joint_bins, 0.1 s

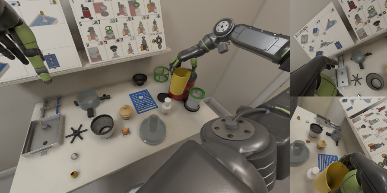R joints 58 109 -56 98 131 -67 -52, 336 -501 272, 2 3 -100, 77 64 4, 79, tips 15 1 125, 21 95 126, 4 95 125, -12 91 122, -28 91 109. L joints 127 14 -84 95 91 -96 81, 426 -25 455, 0 0 -100, -100 0 0, 96, tips 15 12 123, 21 -106 124, 4 -106 125, -13 -107 122, -28 -104 102. Torso joints 415. Base. Head -40 46. Camera 83 -55 605, 53 -45 -72, -64 -77 0

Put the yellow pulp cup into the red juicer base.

124 115 132 121 118 130 134 171 128 128 128 128 128 128 128 128 128 128 128 128 128 128 128 128 128 128 128 128 128 128 255 128 128 128 128 128 128 128 128 128 128 128 128 128 128 128 128 128 128 128 128 128
